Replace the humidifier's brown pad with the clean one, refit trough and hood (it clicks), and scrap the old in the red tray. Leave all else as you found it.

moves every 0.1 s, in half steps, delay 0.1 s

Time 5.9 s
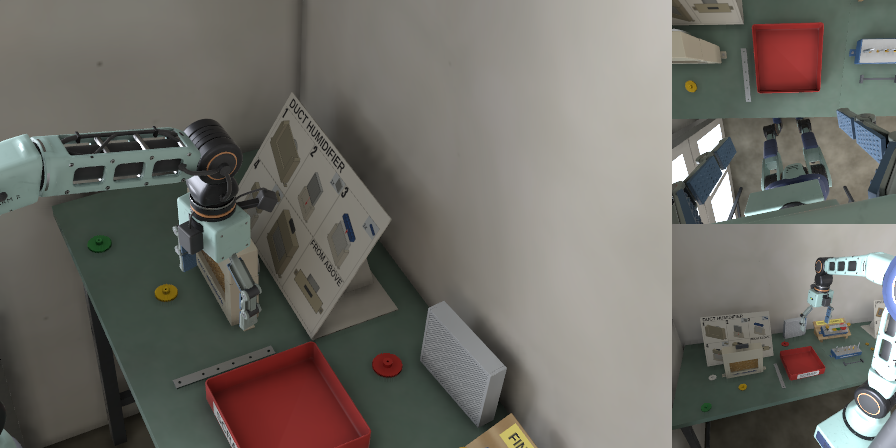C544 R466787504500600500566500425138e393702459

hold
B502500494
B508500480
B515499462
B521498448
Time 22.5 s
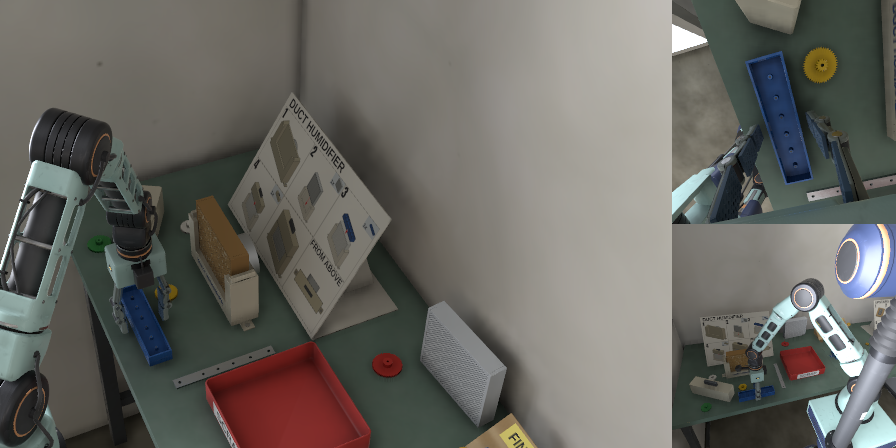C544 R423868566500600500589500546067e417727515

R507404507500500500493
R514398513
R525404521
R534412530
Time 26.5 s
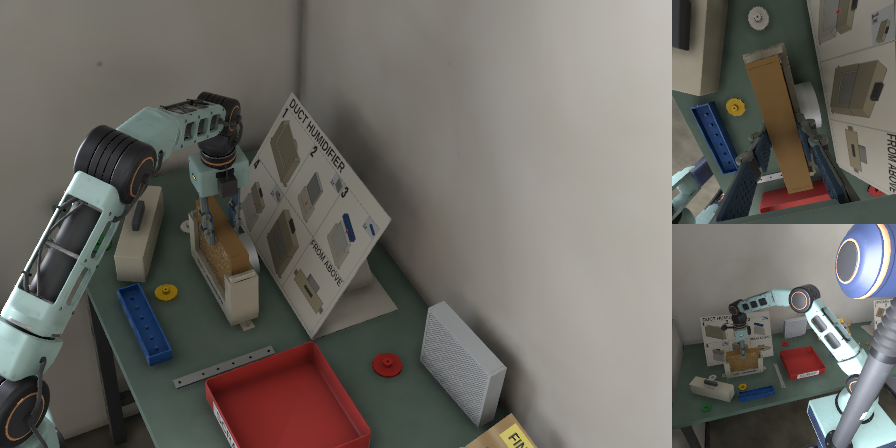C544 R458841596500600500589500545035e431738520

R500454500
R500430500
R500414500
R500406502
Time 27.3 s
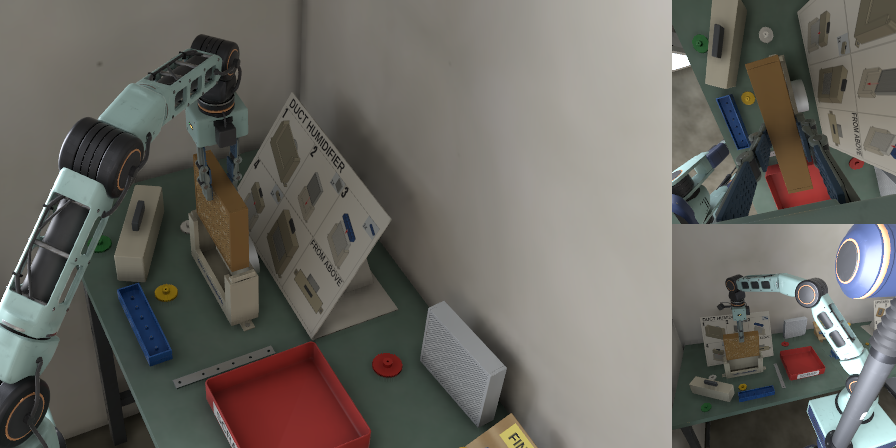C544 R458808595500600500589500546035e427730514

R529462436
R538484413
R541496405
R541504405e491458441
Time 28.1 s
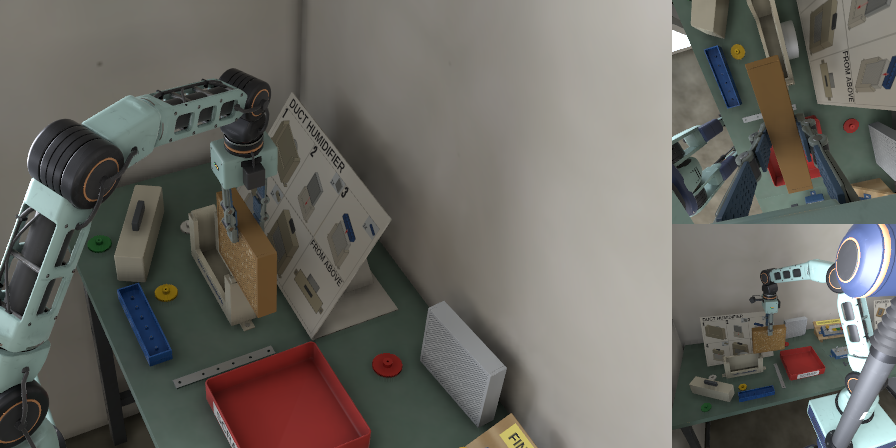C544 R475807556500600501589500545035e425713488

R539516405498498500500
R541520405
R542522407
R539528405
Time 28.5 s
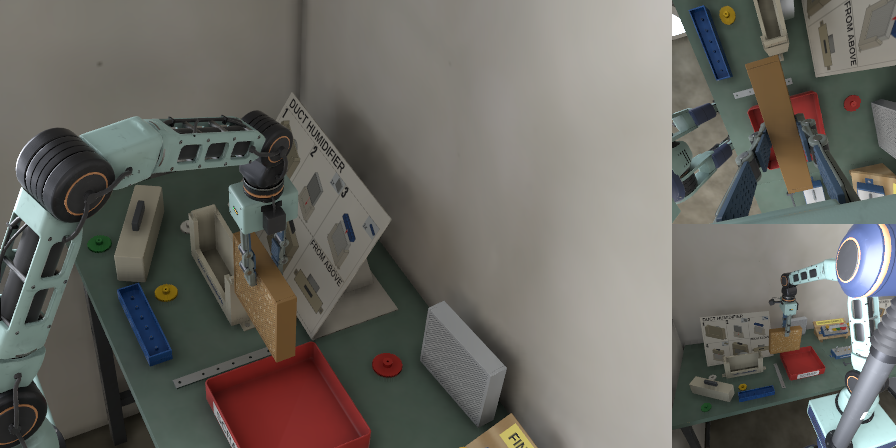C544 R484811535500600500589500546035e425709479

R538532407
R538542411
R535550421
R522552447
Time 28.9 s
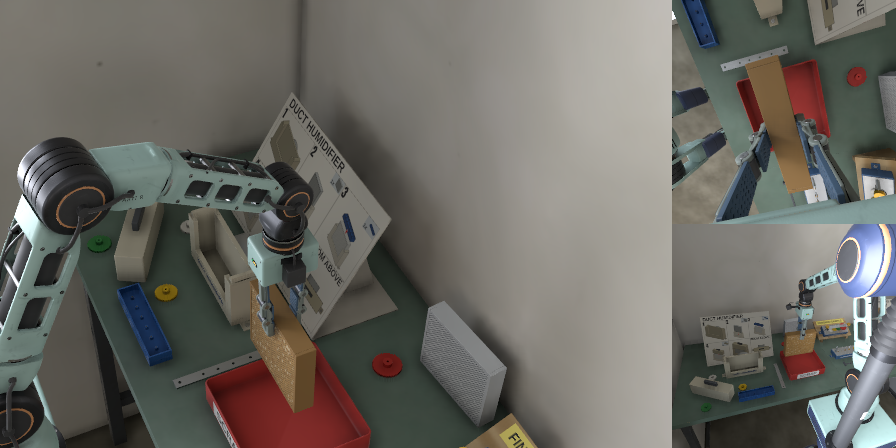C544 R492821516499600500589500546035e427709474

R511544473
R503524492
R500506498500500498500
hold
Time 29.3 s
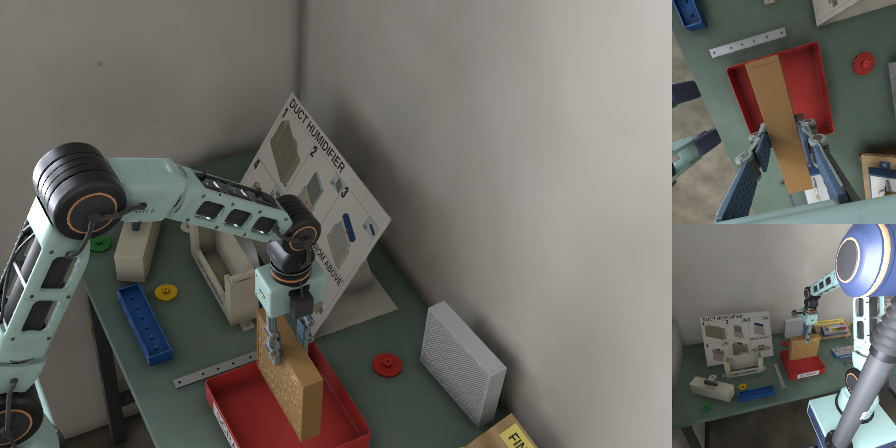C544 R493827513500600500589500546035e430710474

R500498500
hold
hold
hold
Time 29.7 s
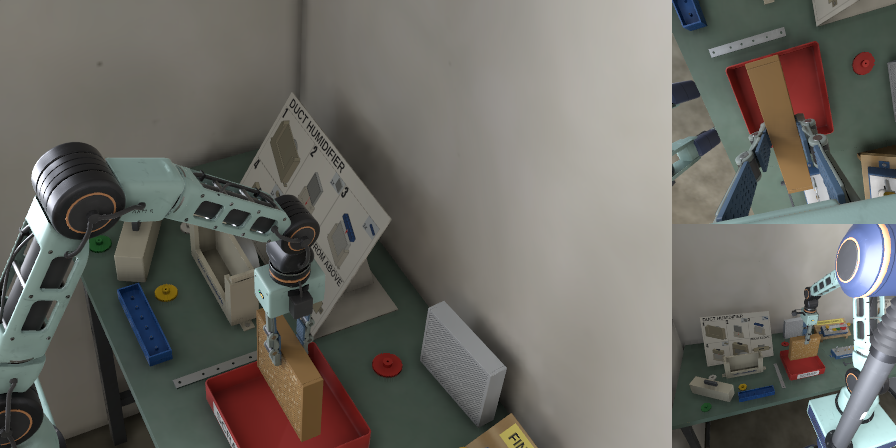C544 R493827513500600500589500546035e430710474

hold
R502498500
hold
R500500500
hold
R500512500
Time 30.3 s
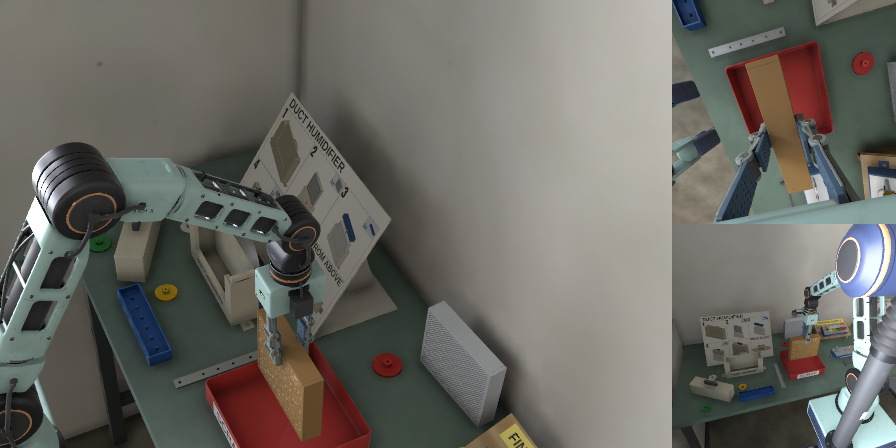C544 R493827513500600500589500546035e430710474

R500532500
R500554498
R500568498
R500562500
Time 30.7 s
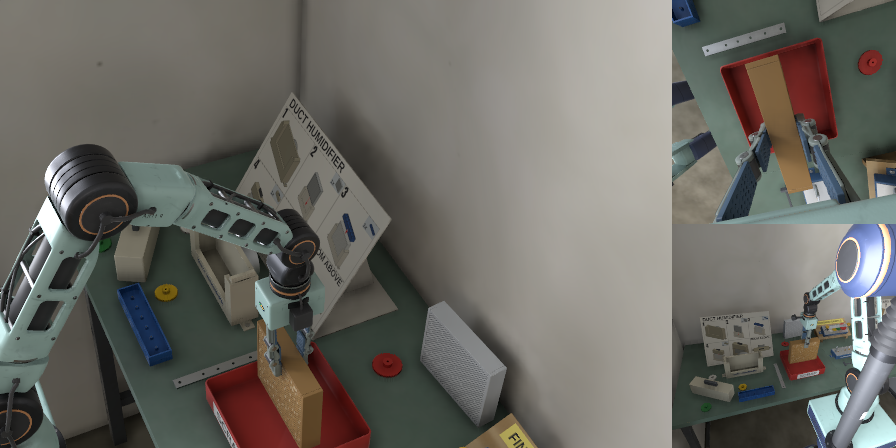C544 R493838513500600500589500546035e435713477

R500542500
R498520500
R498506500
R500502500500500500525
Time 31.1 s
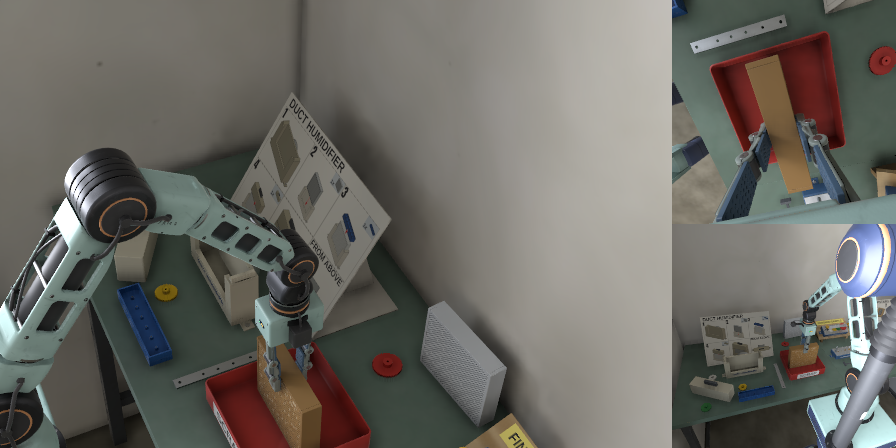C544 R493844513500600500589500546035e438715478

hold
hold
hold
hold
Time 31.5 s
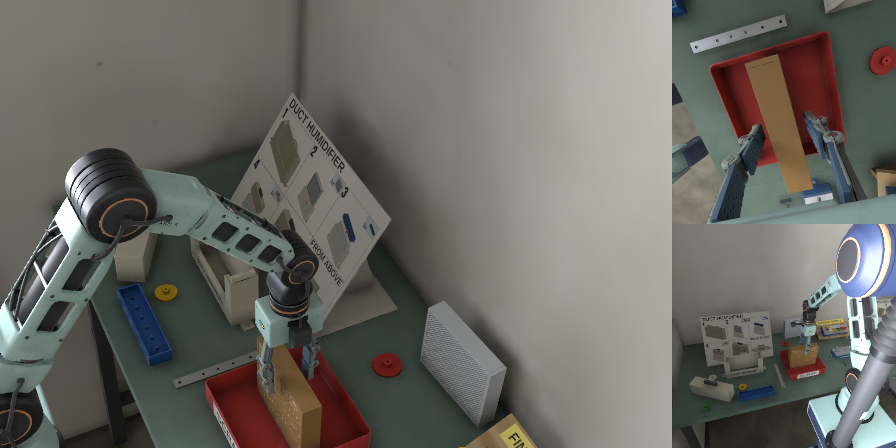C544 R493844513500600500589500546060e438715479

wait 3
R500478500
R502454500
R506438501
R517436504
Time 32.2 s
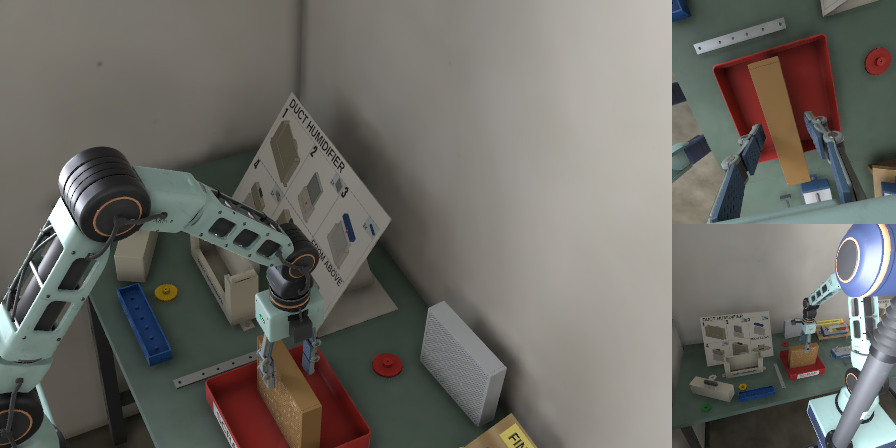C544 R494838513500600500589500546060e434713476

R548450513502498498500
R581470523504498496500
R598488527503498494500
R604496528505496491500
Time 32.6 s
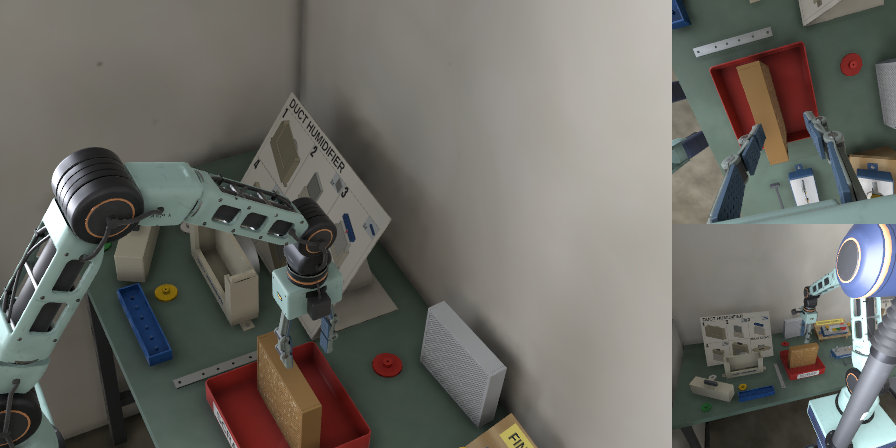C544 R506828516503600502588497547060e440716477

R604502526507496489500e549540521
R606504528507496487500
R606508530506494485500
R606508528508494485500
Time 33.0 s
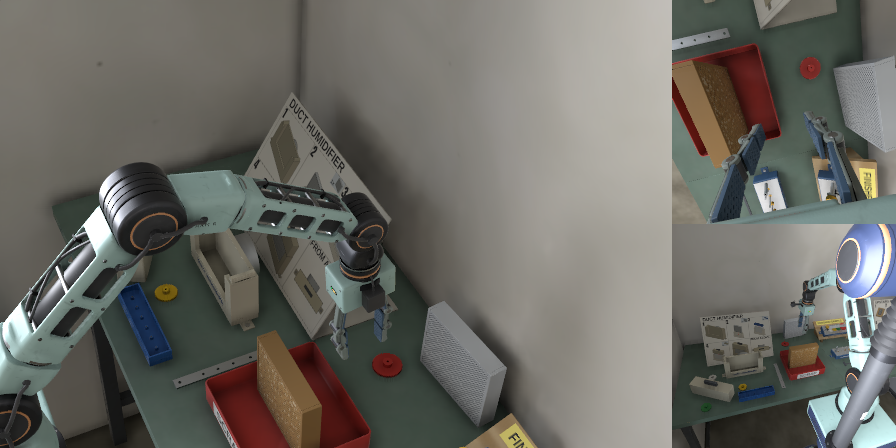C544 R529828522509599506586489550060e452726482

R604508528509496487500
R604510530509496487500
R604512530507496487500
R600510527505496489500
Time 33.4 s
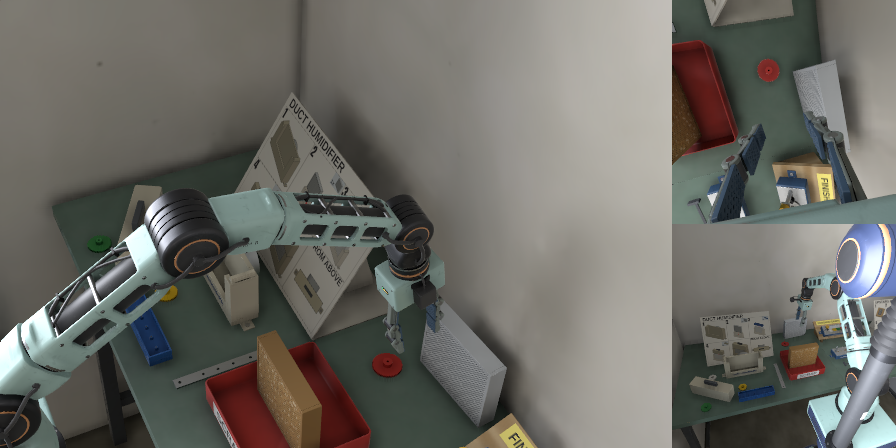C544 R552830528517598511583479552060e465742485

R581508523505498493500
R560506517503498494500
R531502508
R508500503
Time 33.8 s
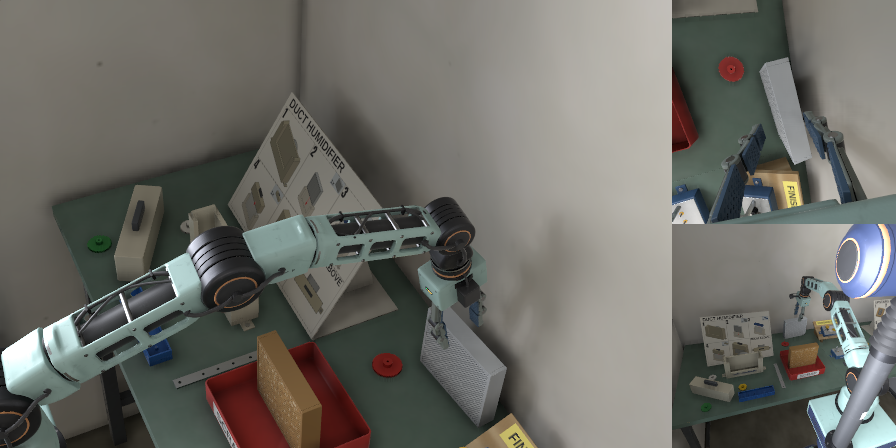C544 R568831532521597514581475553060e473758487

hold
hold
R503520506
R503540510
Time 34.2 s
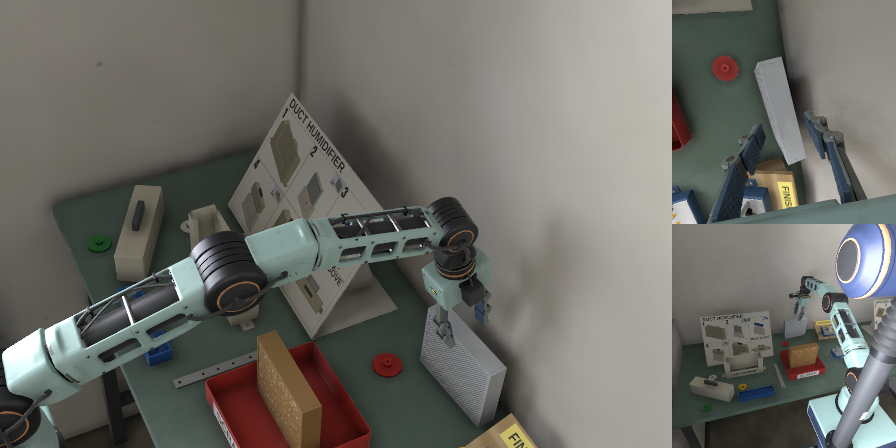C544 R568831532522597514581474553060e473758488

R505552511
R509548509500502500500
R509546507
R506540503
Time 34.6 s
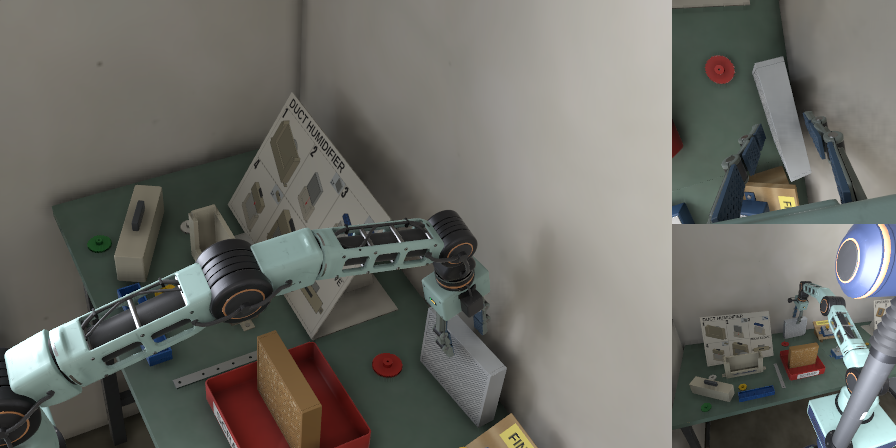C544 R570842534521597514581475553060e475766489

R491520493
R476500483
R465490478
R467492480
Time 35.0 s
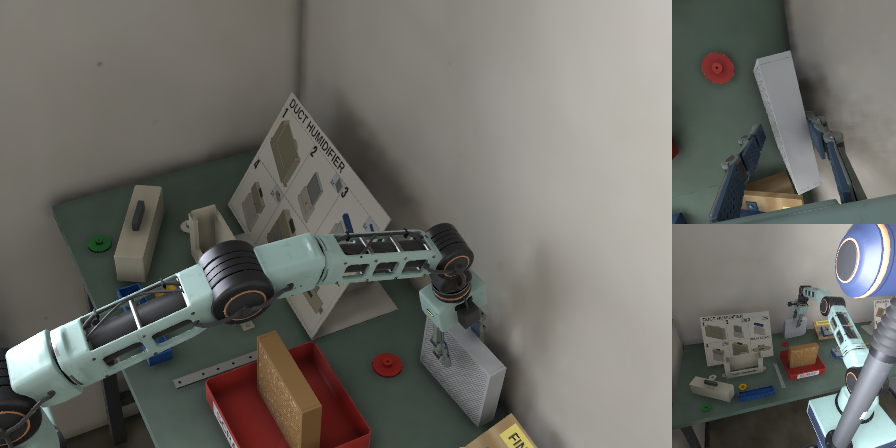C544 R567845532522597514581474553060e473757487

R480496486
hold
R500500500
R500500502500500502467
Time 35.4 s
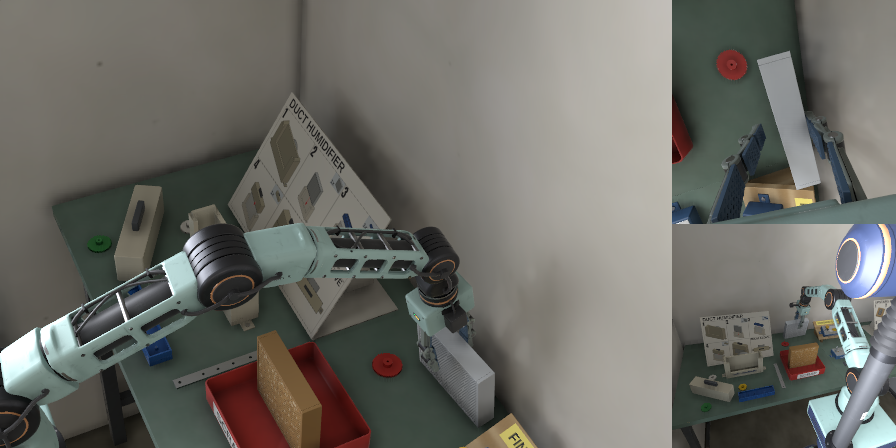C544 R563845530522597514581474552060e471753486

R498500500
hold
R500500500
hold
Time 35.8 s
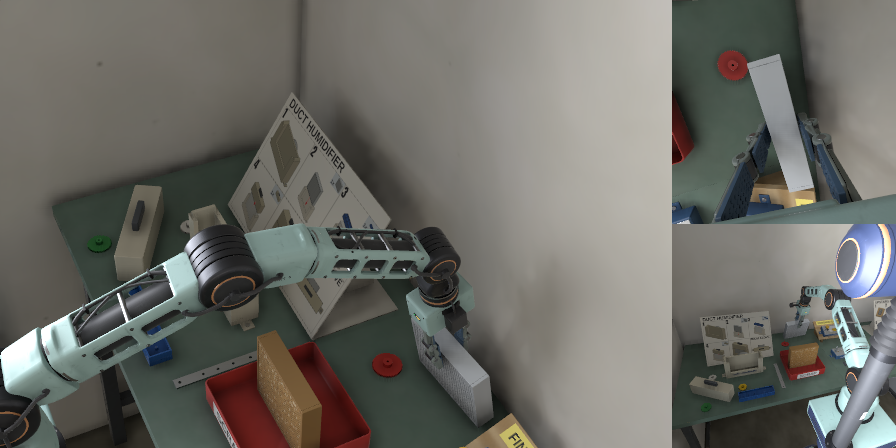C544 R563845530521597514581475552035e471753486

hold
R500496500
R500484500500500498490
R500464500
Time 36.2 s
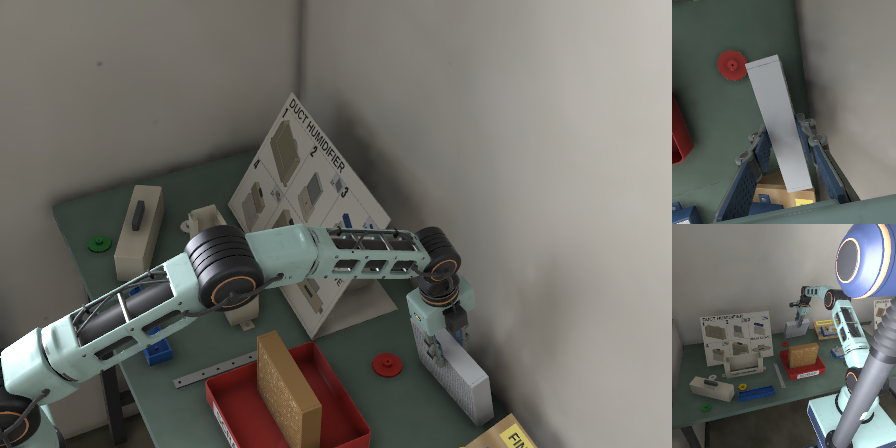C544 R563844530521597514581475552035e471752486

R500434500
R500410500
R500396500
R498396500
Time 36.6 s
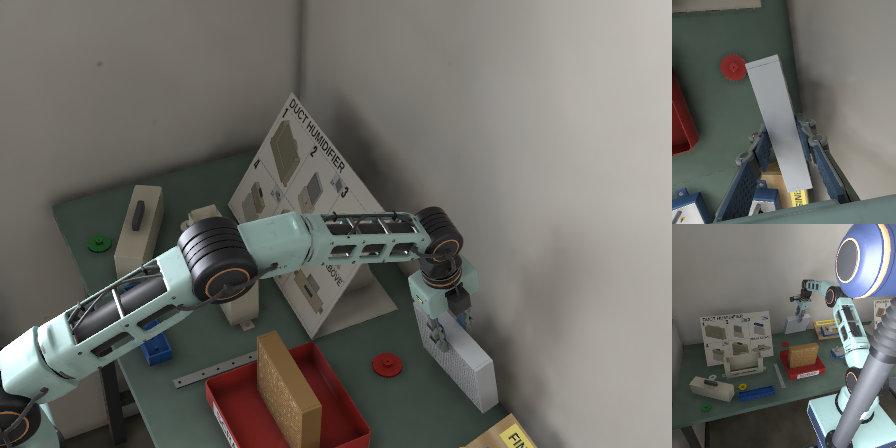C544 R563829530522597514581474552035e468747485

R486412504
R469434508500500502500
R437456513
R410470519
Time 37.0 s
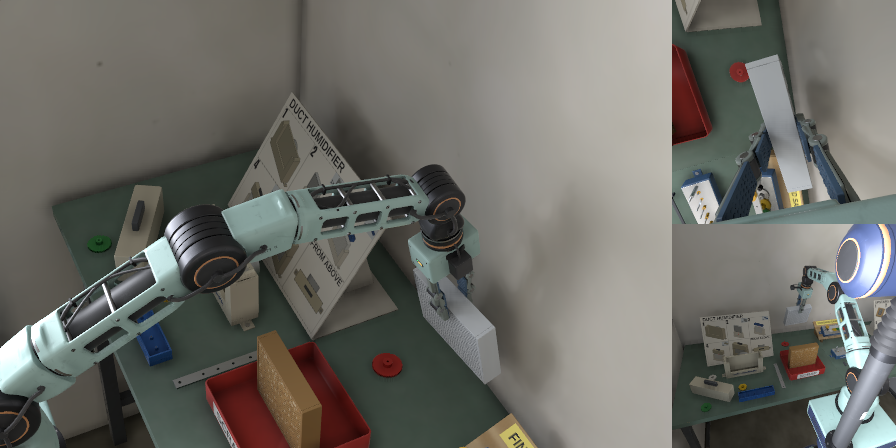C544 R558811531522597514581474552035e462737484

R394480524498502502500
R393488529496502504500
R397494532497502506500
R397496534499502506500
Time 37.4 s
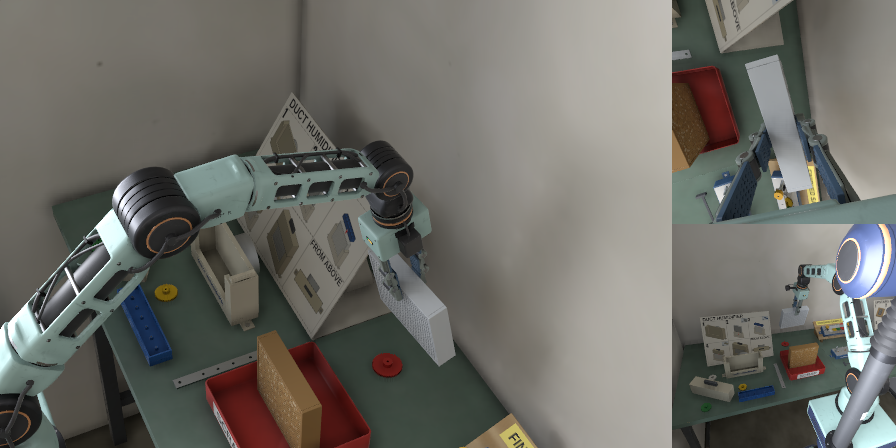C544 R536808537521597512582476552035e446722483

R398498538499502506500
R398498544496504504500
R405498547496504504500
R403500551499502506500
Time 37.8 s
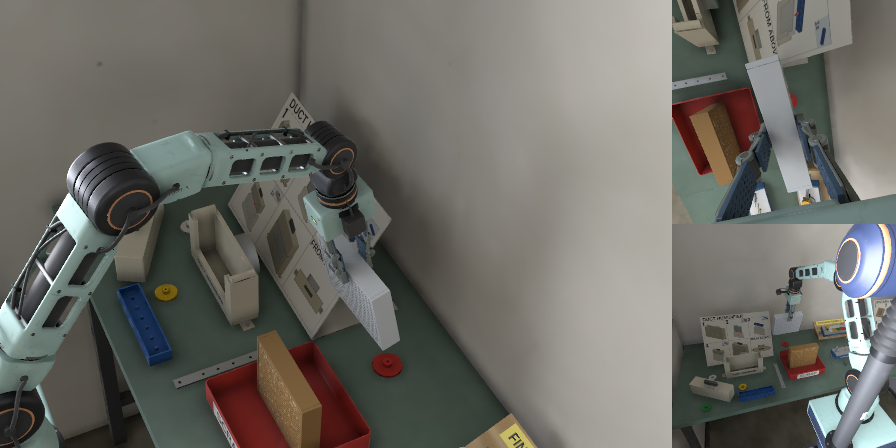C544 R513808546519598510584479550035e434715485

R406500553499502506500
R408500557498502504500
R409500563496502504500e467496528
R409500565496504504500
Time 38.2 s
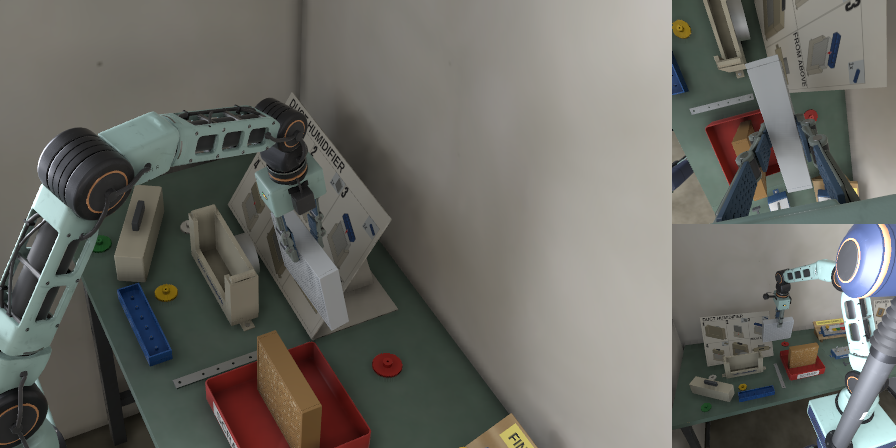C544 R493808558516598509586482548035e427714489

R415500568498504504500
R418500570500502504500
R420500574500502504500
R422500575498502504500
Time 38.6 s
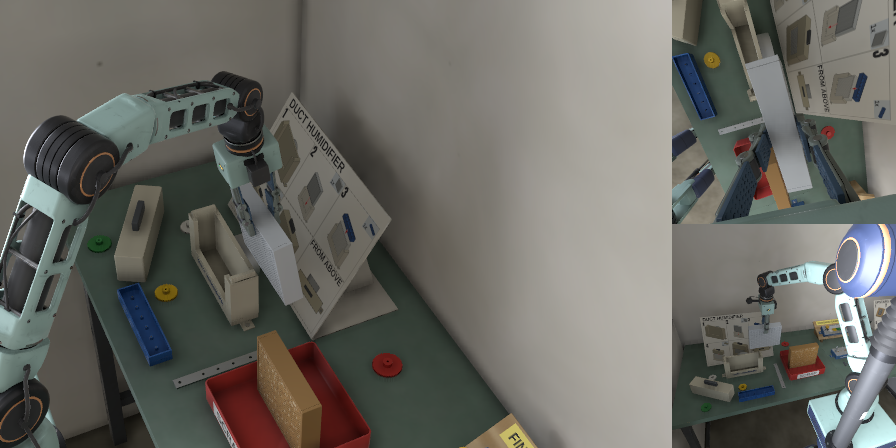C544 R474808573513599507587485547035e423715496

R427500579
R429500579500500504500
R443500563
R463500545
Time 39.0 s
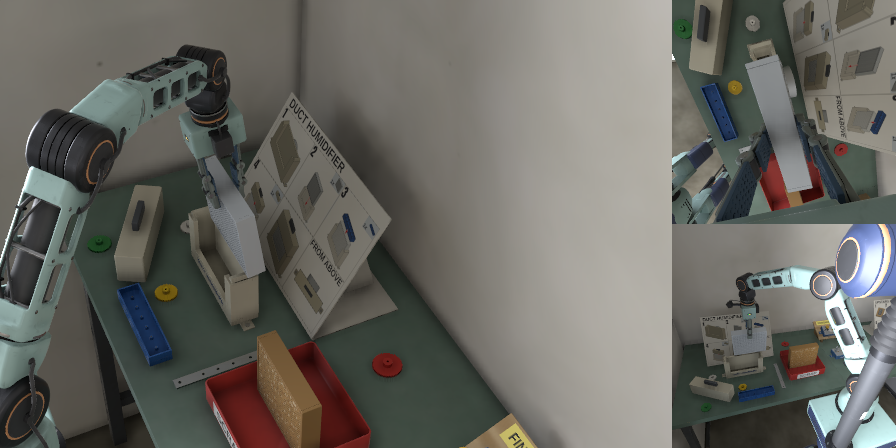C544 R459808590511599506588488546035e420721507

R482500522
R495500507500500500500
hold
hold
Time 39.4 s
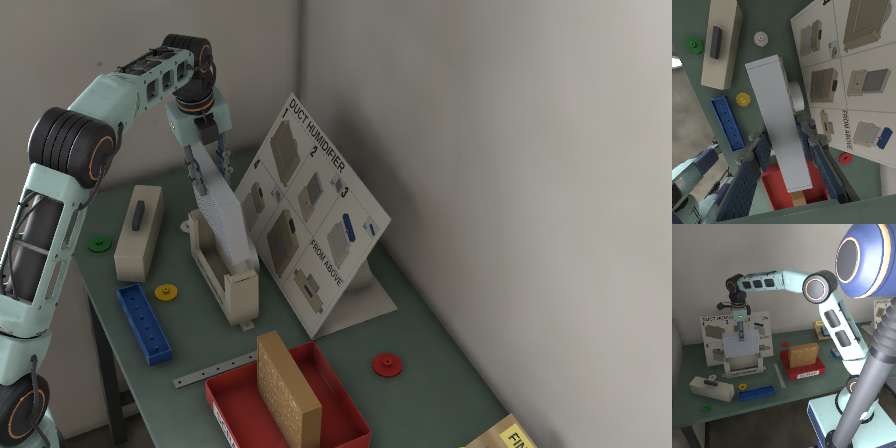C544 R455808594511599506588488546035e420722509

R502512498500502500500
R504526498
R502532498
R500528498
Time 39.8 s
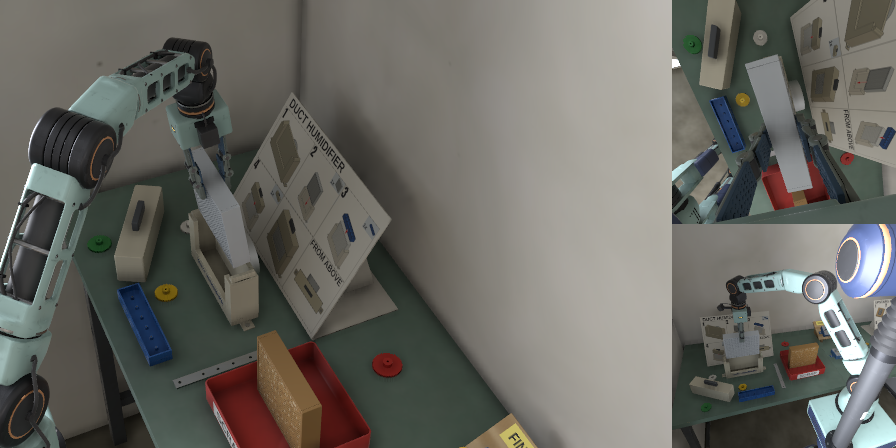C544 R456812594511599506588488545035e420723509

R500520498
R498512498
R494510497
R492508497
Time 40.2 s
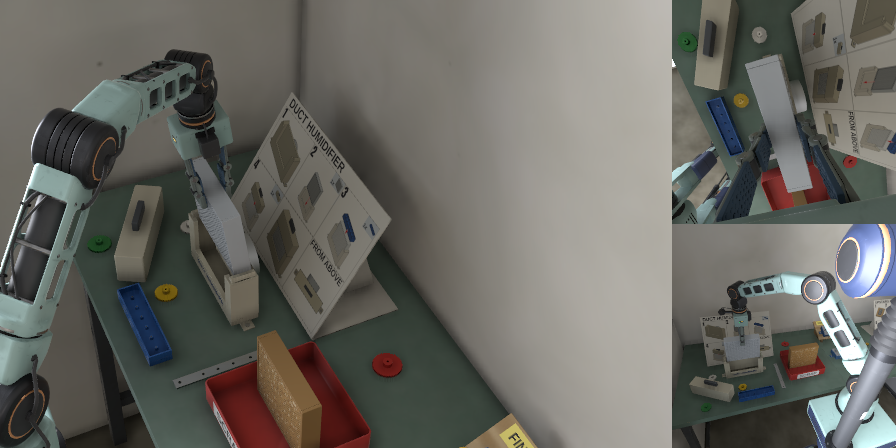C544 R455816594511599506588488545035e420723510

R498510500498500502500
R504514502496500504500
R506510501498500504500
R502502500
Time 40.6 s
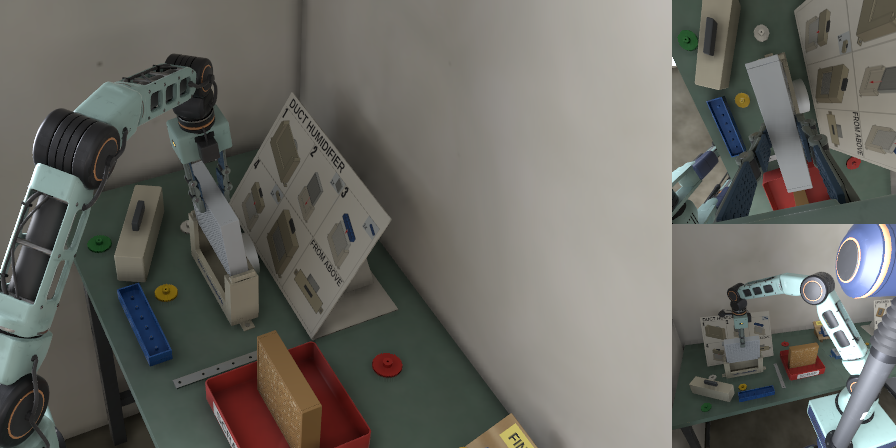C544 R455819594509600504589490545035e422725511

hold
hold
R509514505495500507500
R517532510491500513500
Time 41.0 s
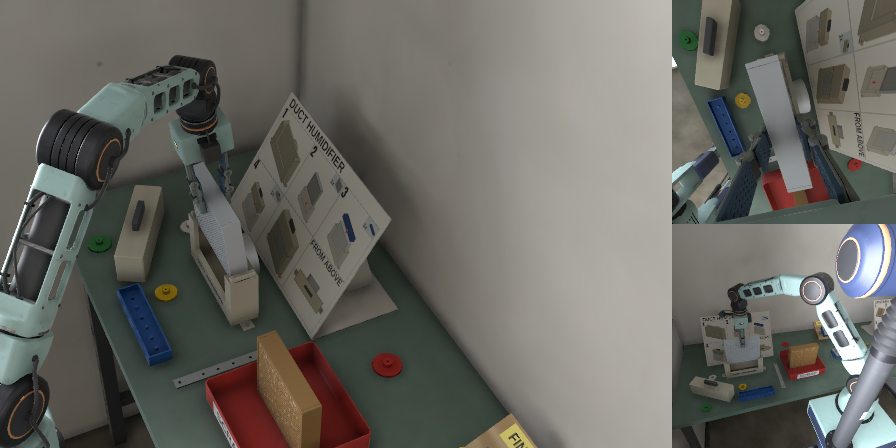C544 R455819594508600504589491545035e423726512

R517554510493502513500
R513566505497500508500
R506568501
R502566500
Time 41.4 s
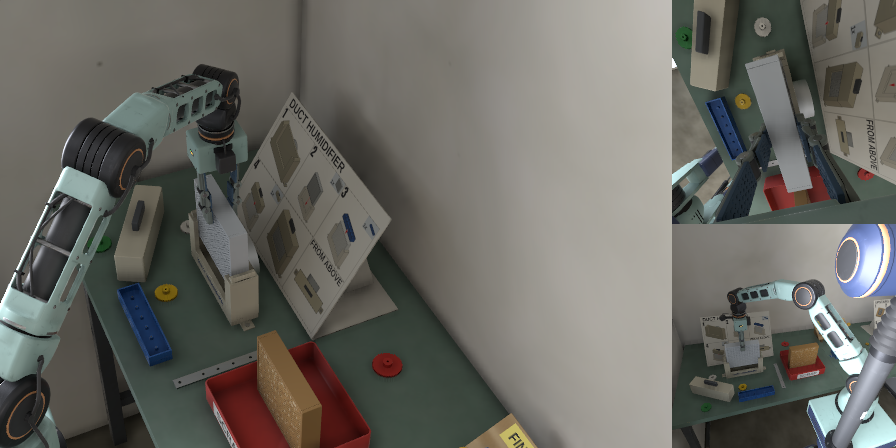C544 R459831595500600500589500546035e429735518

R498552500
R500534500
R500520498
R500510500
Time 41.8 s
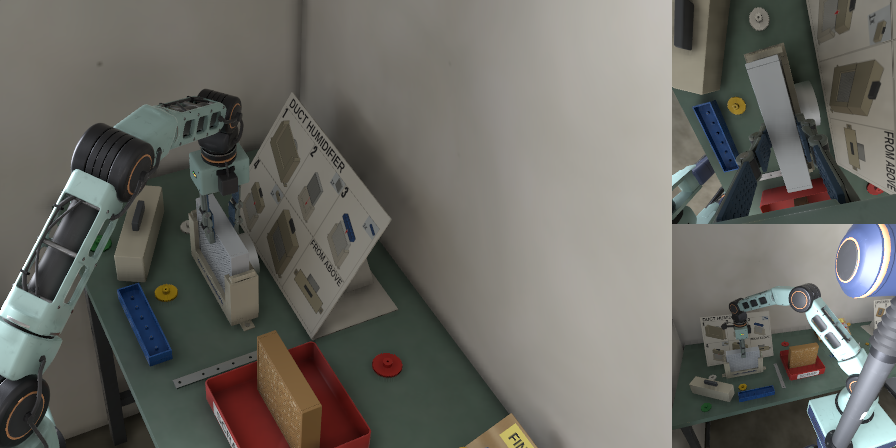C544 R459841595500600500589500546035e430738520

R500506500
R500508500500500500525
hold
hold
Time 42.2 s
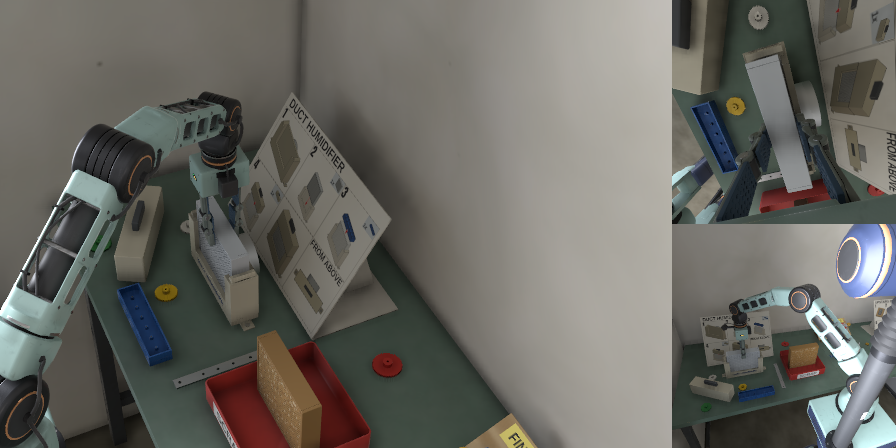C544 R459842595500600500589500546042e430738520

hold
hold
hold
hold
hold
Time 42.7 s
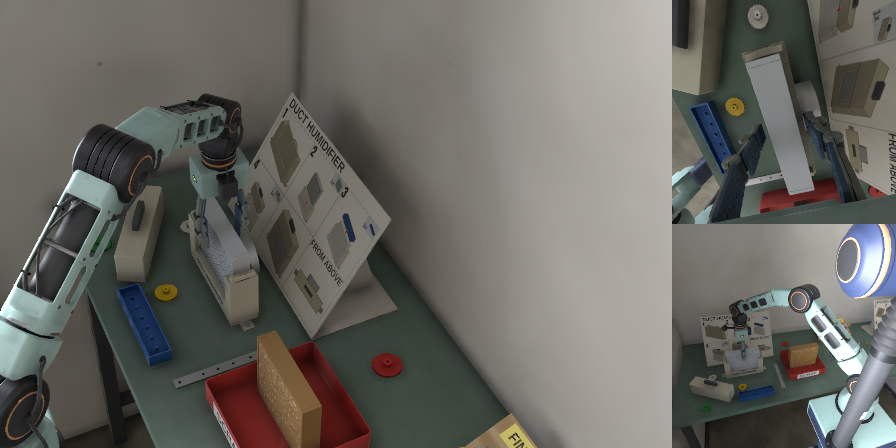C544 R459842595500600500589500546060e430738520

R500476500
R500450500500500500507
R496430496
R487428489
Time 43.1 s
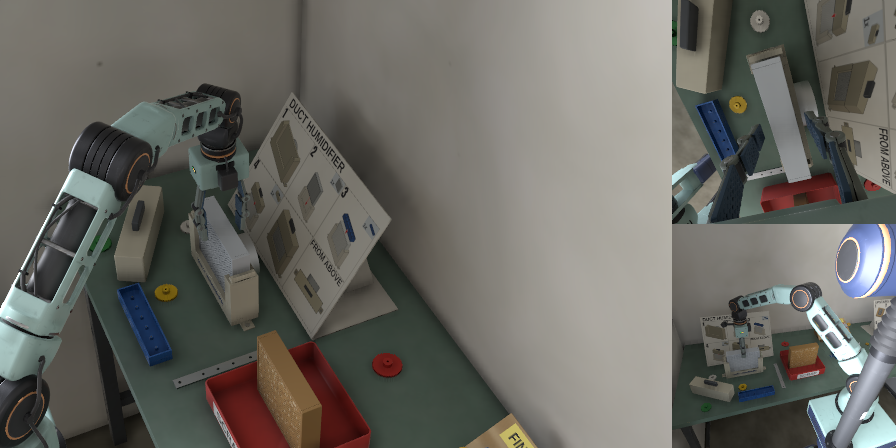C544 R458833595500600500589500546067e429734518

R464454470
R440492449
R424522438
R422540439
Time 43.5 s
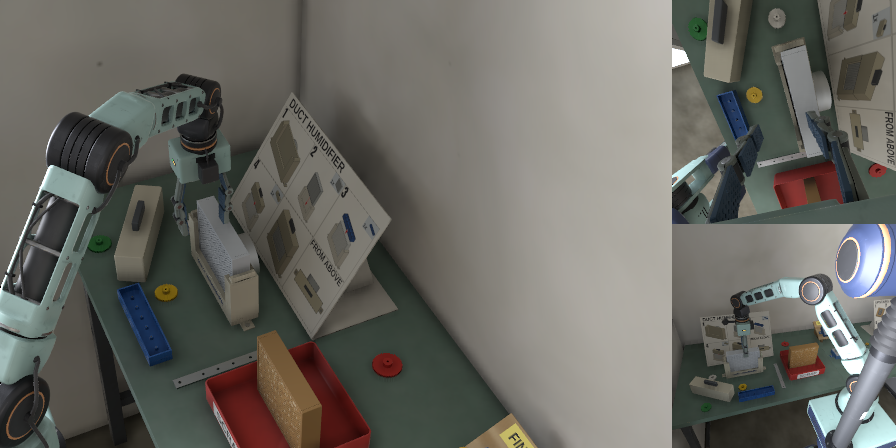C544 R447829586500600500589500546067e422723509

R425550440
R427556440
R433564443e471488493
R440574449
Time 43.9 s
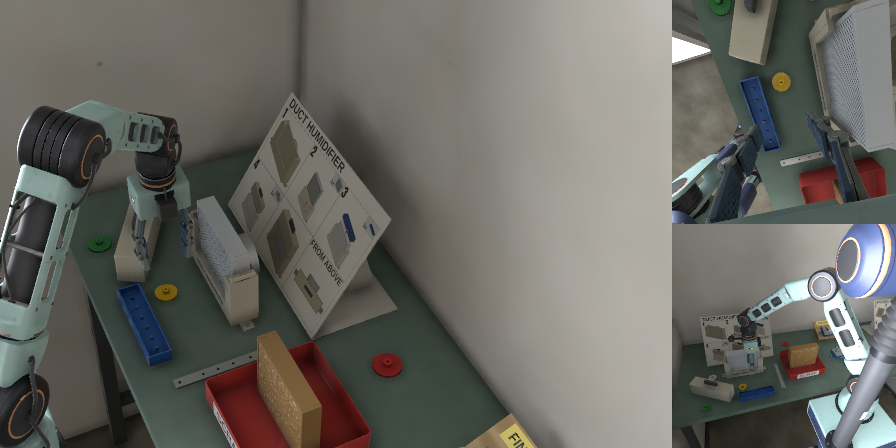C544 R431842573500600500589500546067e416718505

R453586461
R467594474
R482582486
R493560495
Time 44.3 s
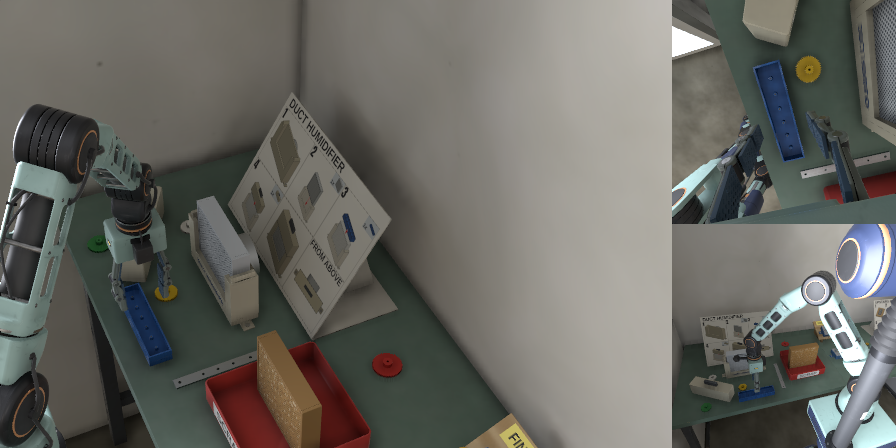C544 R423861567500600500589500546067e415723512

R500530496
hold
hold
hold
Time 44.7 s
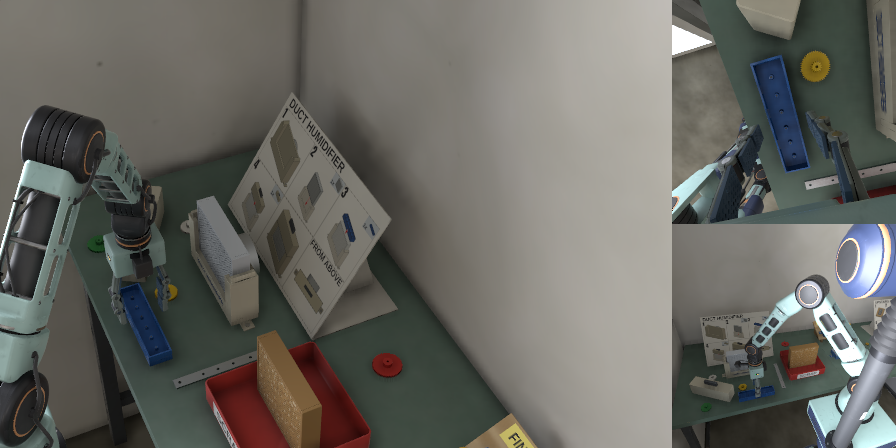C544 R423865566500600500589500546067e416725514

R498520500
R498538498
R500544498
R500538500
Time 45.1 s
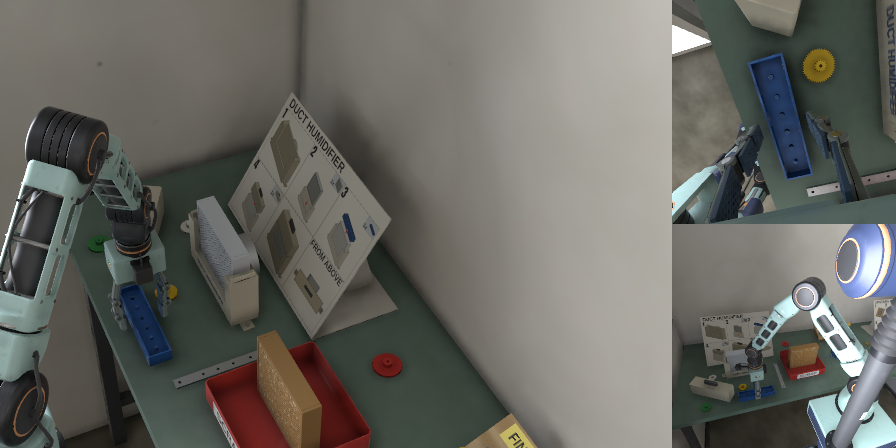C544 R423871566500600500589500546067e416729518

R500522500
hold
hold
R500498500500500500469
hold
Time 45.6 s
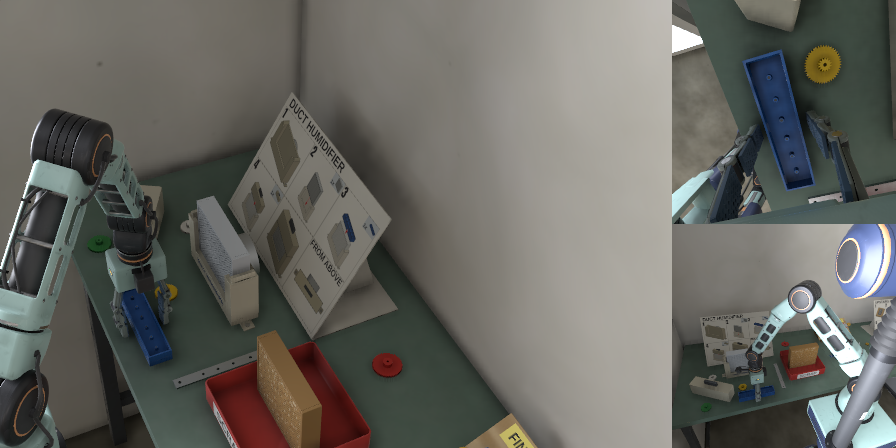C544 R423874566500600500589500546067e417730519

hold
hold
hold
hold
